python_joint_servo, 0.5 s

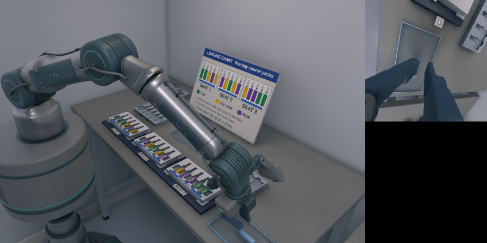R joints 78 62 63 24 51 5, 265 -701 62, 33 -3 -94, 94 -12 33, 17. Torso joints 252. Base. Camera -257 -972 718, 61 60 -52, 69 -72 -1
arm.servo_j([1.353, 1.082, 1.104, 0.416, 0.887, 0.084])
arm.gripper.move(0.017)
torso.move(0.252)
base.move(0.000, 0.000, 0.000)

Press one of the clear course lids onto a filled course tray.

arm.servo_j([1.352, 1.088, 1.110, 0.421, 0.866, 0.089])
